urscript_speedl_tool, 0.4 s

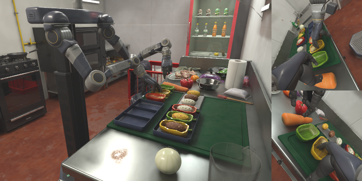R 102 437 1129, 2 100 0, 98 -2 -18, 96, tips 15 -12 123, 23 106 124, 7 106 125, -10 40 66, -21 39 60. L 210 358 1272, 11 99 6, 20 -8 98, 20, tips 15 -22 124, 15 -72 125, 6 -43 74, -10 -41 66, -21 -40 59. Base. Camera 1350, 0 35 94, 100 1 0

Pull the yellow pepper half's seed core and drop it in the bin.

speedl(in_tool([0.000, 0.000, 0.000, 0.00, 0.00, 0.00]), a=5) # right
rq_move(0) # right
set_thumb([0.000, 0.000, 0.000]) # right
set_index([0.000, 0.000, 0.000]) # right
set_middle([0.000, 0.000, 0.000]) # right
set_ring([0.000, 0.000, 0.000]) # right
set_little([0.000, 0.000, 0.000]) # right
speedl(in_tool([-0.049, -0.231, -0.004, 0.15, 0.16, 0.51]), a=5) # left
rq_move(200) # left
set_thumb([0.000, 0.000, 0.000]) # left
set_index([0.000, 0.000, 0.000]) # left
set_middle([0.000, 0.000, 0.000]) # left
set_ring([0.000, 0.000, 0.000]) # left
set_little([0.000, 0.000, 0.000]) # left
set_base([0.000, 0.000, 0.000])
